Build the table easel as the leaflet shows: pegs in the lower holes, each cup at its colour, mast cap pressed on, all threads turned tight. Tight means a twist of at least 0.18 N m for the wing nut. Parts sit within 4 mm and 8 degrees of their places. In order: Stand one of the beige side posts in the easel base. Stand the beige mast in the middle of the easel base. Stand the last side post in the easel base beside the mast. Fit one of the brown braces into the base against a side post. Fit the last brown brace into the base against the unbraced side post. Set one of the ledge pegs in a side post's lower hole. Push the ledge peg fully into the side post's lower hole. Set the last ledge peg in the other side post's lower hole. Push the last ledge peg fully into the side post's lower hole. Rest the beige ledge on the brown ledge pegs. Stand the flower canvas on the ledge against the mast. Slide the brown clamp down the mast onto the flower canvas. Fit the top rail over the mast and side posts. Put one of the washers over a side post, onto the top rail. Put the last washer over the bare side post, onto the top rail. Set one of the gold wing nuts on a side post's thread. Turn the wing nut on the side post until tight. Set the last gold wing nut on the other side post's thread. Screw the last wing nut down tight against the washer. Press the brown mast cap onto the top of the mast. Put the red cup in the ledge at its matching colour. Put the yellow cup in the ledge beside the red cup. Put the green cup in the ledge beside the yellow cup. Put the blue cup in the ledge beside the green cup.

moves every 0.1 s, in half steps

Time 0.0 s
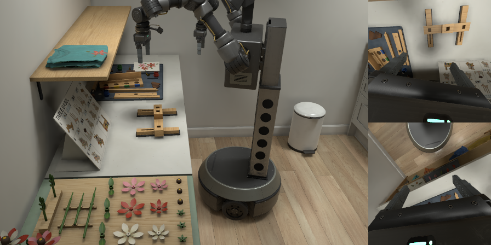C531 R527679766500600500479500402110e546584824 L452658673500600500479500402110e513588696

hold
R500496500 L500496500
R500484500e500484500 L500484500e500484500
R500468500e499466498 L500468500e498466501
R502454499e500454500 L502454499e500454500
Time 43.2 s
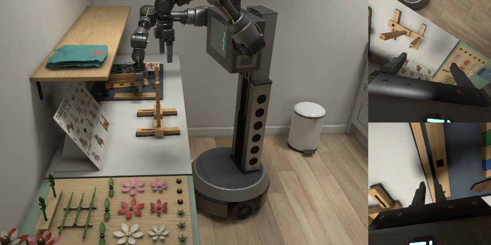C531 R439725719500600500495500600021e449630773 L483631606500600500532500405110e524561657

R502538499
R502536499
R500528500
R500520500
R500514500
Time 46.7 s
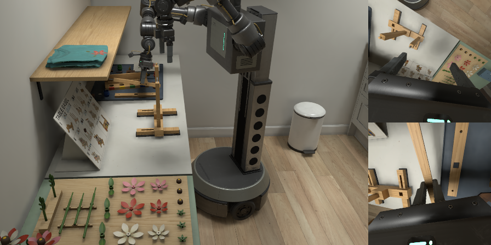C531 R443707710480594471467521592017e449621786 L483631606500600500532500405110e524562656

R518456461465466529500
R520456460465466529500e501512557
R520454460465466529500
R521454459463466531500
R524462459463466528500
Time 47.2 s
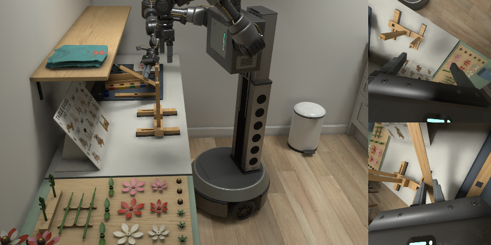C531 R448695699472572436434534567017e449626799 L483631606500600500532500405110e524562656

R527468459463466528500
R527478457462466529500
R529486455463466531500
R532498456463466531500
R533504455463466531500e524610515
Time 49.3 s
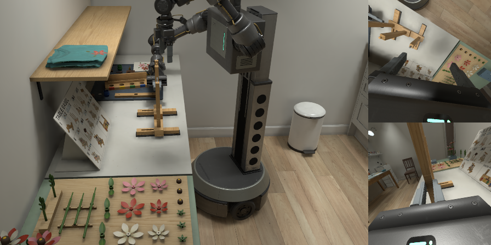C531 R467700673510500401401500490017e459679802 L483631606500600500532500405110e524562656

R500510500
R500512500
R502512499
R502510499
R500512500
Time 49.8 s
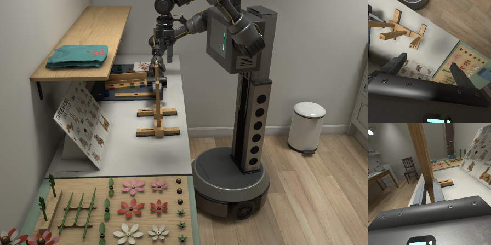C531 R467703673510500400400500490017e460680802 L483631606500600500532500405110e524562656

R500512500
R500510500
R502510499
R502512499
R500512500
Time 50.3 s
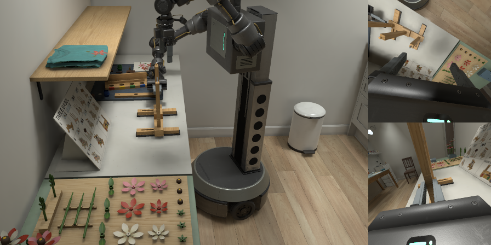C531 R467706673510500400400500490017e461682802 L483631606500600500532500405110e524562656

R500512500
R502510499
R503510500
R500510500
R500514500
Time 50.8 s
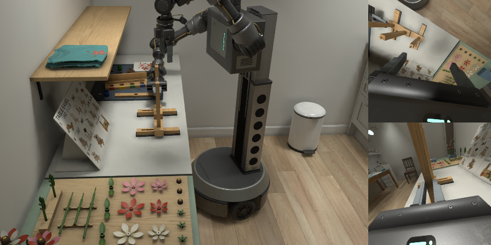C531 R467708674510499401401500490017e462683801 L483631606500600500532500405110e524562656

R500500500
hold
hold
hold
hold
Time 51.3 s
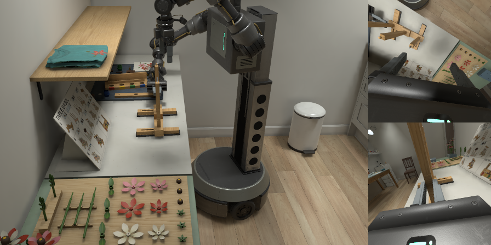C531 R467708674510499401401500490017e462683801 L483631606500600500532500405110e524562656

hold
R502500499500500500513
hold
hold
hold
hold
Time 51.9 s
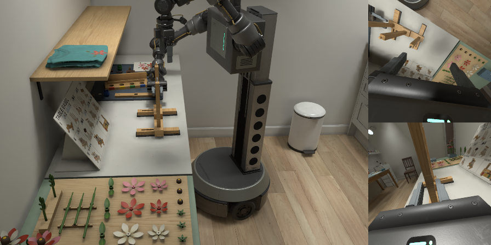C531 R467708673510500400400500490030e462683801 L483631606500600500532500405110e524562656

hold
R500500503
R498500514
R497502530504498502523
R498506550512494509500
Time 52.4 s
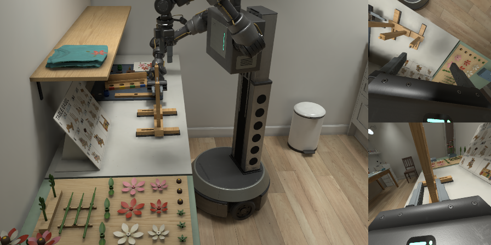C531 R467708676511501401401500489030e462682804 L483631606500600500532500405110e524562656

R497510565521488514500
R497516575530482520500
R496520578539478525500
R498522580542476529500
R499522581542474529500e478398524
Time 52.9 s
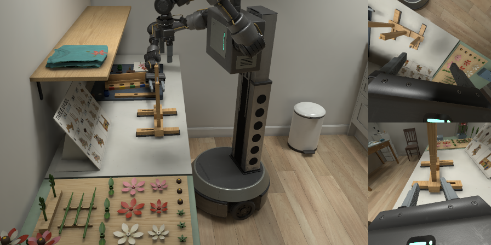C531 R466712693521527406404488475053e457663817 L483631606500600500532500405110e524562656

R497522582545474529500
R494520585545476529500
R495520586545476529500
R494520588545476529500
R491520587545474529500
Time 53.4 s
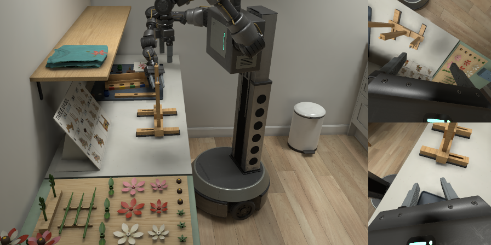C531 R465718718527569433418479446053e454640820 L483631606500600500532500405110e524562657

R491520587545474529500
R491518587545476529500e494430472
R489518588545476529500e494432462
R488516590545476529500e495450464
R488514587545476529500e494472469
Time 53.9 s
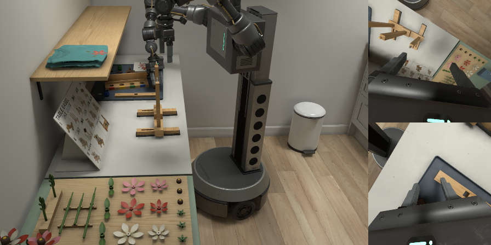C531 R463723741516594470437486423053e452624814 L483631606500600500532500405110e524562656

R489512584543476527500e493488470
R488510574538478524500e492496466
R491508554529484518500e493498470
R495506534517490512500
R496502515509496506500
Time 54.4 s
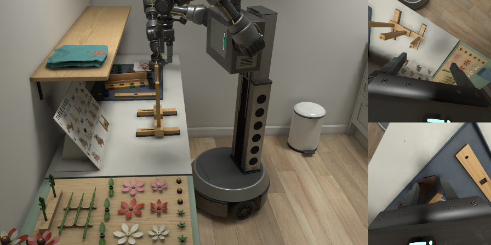C531 R461725758501600499452499412053e451622809 L483631606500600500532500405110e524562657

hold
hold
hold
hold
R502504499
R502508499
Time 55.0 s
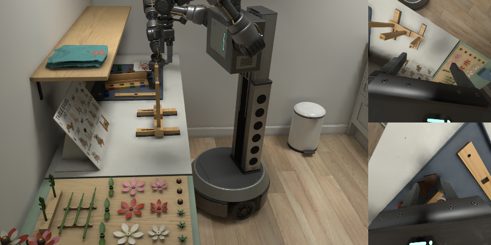C531 R461725758500600501452501412053e451622807 L483631606500600500532500405110e524562656

R500516500
R500522500
R502530499498500501500
R502536499
R500536500
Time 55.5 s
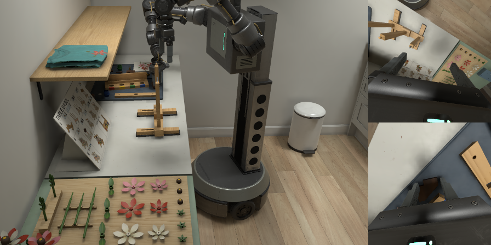C531 R461732758500600500452500412053e450627807 L483631606500600500532500405110e524562656

R502532499
R502524499
R500516500500502500500
hold
R500502500500500500477
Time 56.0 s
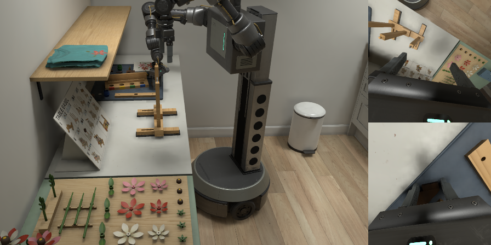C531 R461738758500600500452500413053e449632806 L483631606500600500532500405110e524562656

hold
hold
hold
hold
hold
R500492500 L508494504501500502500
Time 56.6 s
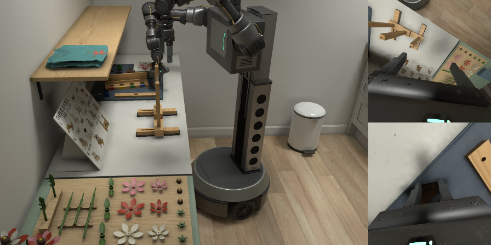C531 R461738758500600500452500412040e449632806 L483631606500600500532500405110e524562656

R500482500 L517488509502498503500
R501468502 L533478520505498506500
R503456500 L547468529509498508500e554460522
R502452499 L561458537511496512500e571452524
R502456499 L566456538512496513500e568458526
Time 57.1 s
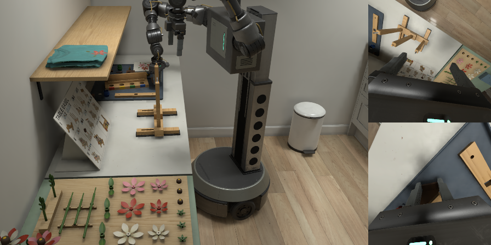C531 R461728758500600500452500412040e450626807 L495624613492599507534509406110e534555661

R500470500 L553466530510498510500e550472520
R500484500 L530480520506498505500
R501492502500500497500 L512492509
R502490503502498496500 L501498502
R512476506506496491500e502474493
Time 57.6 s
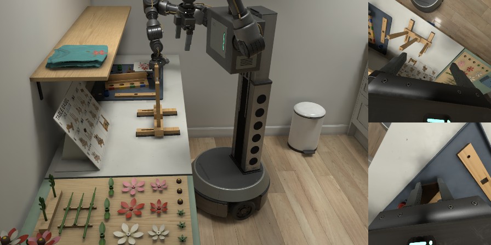C531 R461724758502600501453502412040e451622808 L500620616488599511534514407110e541550665

R520464507509494486500
R515472506509496488500
R507490502504498495500
hold
hold
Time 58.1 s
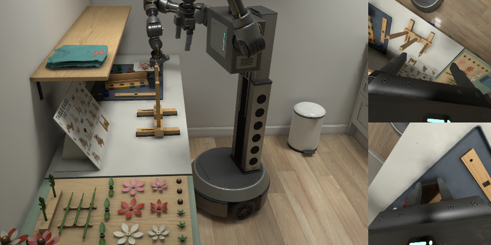C531 R464719759508600505455508411040e451617807 L500620616488599511534514407110e541550665

hold
B500500494
B500500484
B500500471
R499500506 L496498505 B500500461
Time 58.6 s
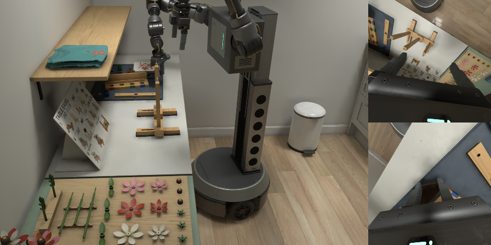C531 R466719766508600505450508414040e455617812 L494620620489599511529514405110e538550666

B500500451
B500500442
B500500434
B500500429
R501500502 L500500503 B500500426
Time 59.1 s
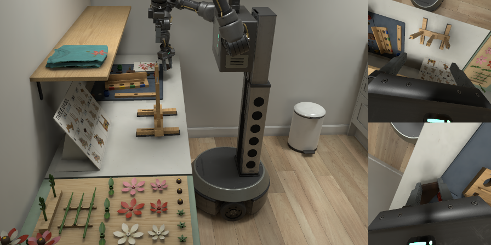C531 R476719789509600503433508426040e476617838 L472620641492599513508514401110e525550677

B500500423
B500500422
B500500422
B500500426
B500500430
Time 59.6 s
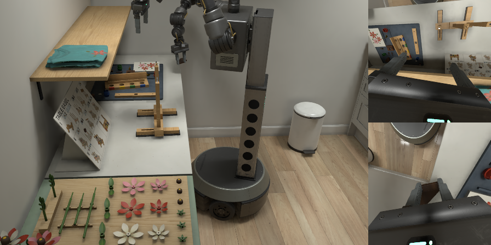C531 R499719819509600499413508451040e512617864 L450620680496599515477514404110e512550696

B500500437
L500500497 B500500445
B500500454
R499498498 B500500464
L499500496 B500500474
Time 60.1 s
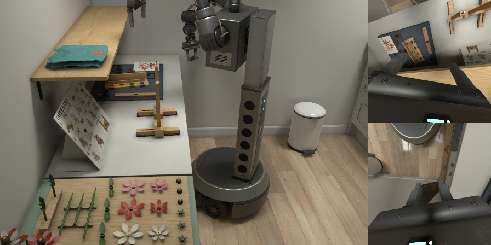C531 R516719832509600498406508467040e539617875 L443620704499599515460514409110e506550710

R498500497 B500500486
R498500497 L501500494
hold
hold
hold
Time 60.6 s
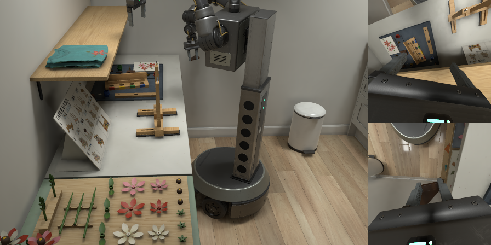C531 R517719833509600498405508468040e542617875 L442620705499599516459514410110e505550711

hold
R496496488496496501500 L506500501499494498460
R489490473491492502500 L510500500498488497460
R480482447484484505500 L518500501497476492460
R472474426476476505500 L528500504495466486460
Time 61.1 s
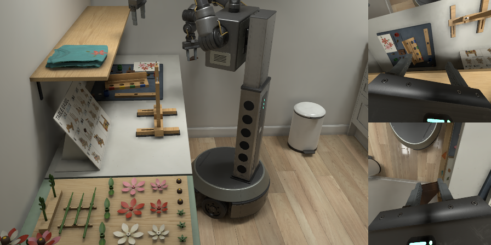C531 R514716825507599490408503460040e541617875 L445620706501599514471514405078e507550712

R464466407470468507500 L536500505492456483460
R458462391464464509500e475498481 L539500505491450482460
R457460384462462509500 L541502504491448482500
R457458384462462509500 L540504503491448482500
R457458384462462509500 L532510503491448482500e509492486
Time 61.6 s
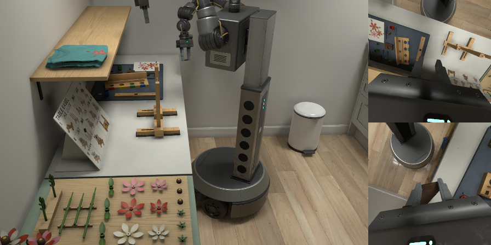C531 R503706796508592462427479435040e534617869 L455621707512599509518506402031e512549712

R457458384462462509500 L528516504493446480500
R457462384462462509500 L520524503493446480500
R457466384462462509500 L514530502491446482500
R456472383462464509500e444514440 L508536501491446482500
R458476381460464510500e439470413 L507538502491448482500
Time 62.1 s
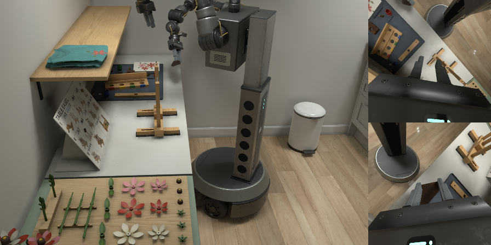C531 R492697766519575437455450426040e521623857 L460628708525596510562492422031e509548709

R458480381460462510500e435446391 L507540500491446482500e464512499
R458482386463462511500e439464383 L506540498491448482500e462514503
R458484386463464511500e442502384 L506540501491446482500e465512497
R459486390462464509500e449534390 L505538504491448482500
R462486393463464508500e455558394 L506538505491446482500e466512491
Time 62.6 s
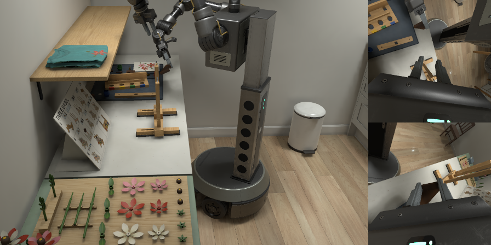C531 R481693735538553425485423438040e505619828 L461639708535592517588474461031e500551708

R465486401466468508500e465570401 L505538504491446482500e462518503
R473490425475476507500 L504538502492446483500e462518503
R484494452484486505500 L505538504491446482500e467514493
R493496478491494502500 L505538506491448482500
L506538505491448482500
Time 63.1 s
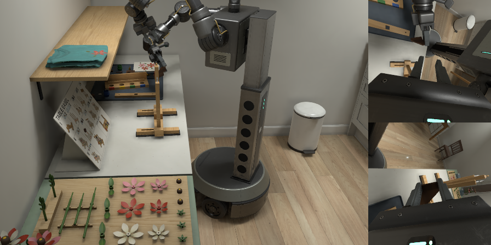C531 R476691721549542424497413450040e499632811 L462649709539588528590457509031e491555707

L504538505491446482500
L502538503491446482500e466522505
L502538503492448483500e467524510
L502538503491448482500e471520502
L504538505491448482500e474516489
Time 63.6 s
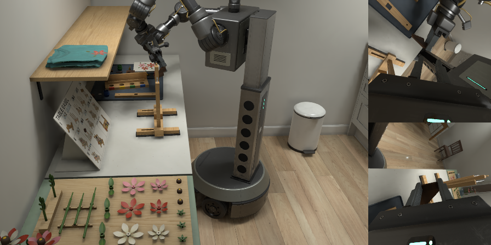C531 R476691721549542424497413450040e499632811 L463659710537584540566446552031e483560707

L502538503491448482500e476514488
L502540503491448482500
L500540503491446482500
L500540503489446483500
L500538503489446483500
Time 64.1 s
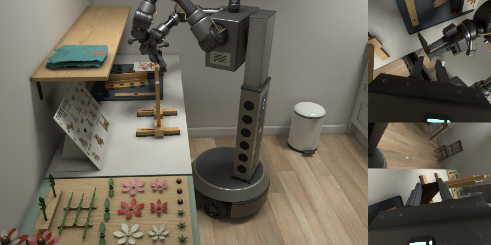C531 R476691721549542424497413450040e499632811 L463670711529582549524444579031e476565704

R500500500 L501540502491446482500
L501540502491448482500
L500540500491448482500e477520493
L500540503492448483500e477520493
L501538502492448483500e476522498
